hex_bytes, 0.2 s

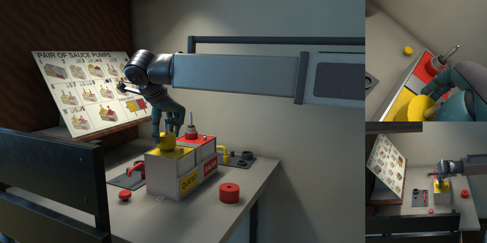R -54 219 802, -1 100 0, 55 0 84, 63, tips 15 6 122, 24 83 123, 6 84 123, -8 29 68, -17 30 60. Base. Camera 388, -1 22 98, 100 3 0

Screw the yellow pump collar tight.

8048018017F47FC2E44E18048378048008008008007EF8018008198317FD80E837800800800
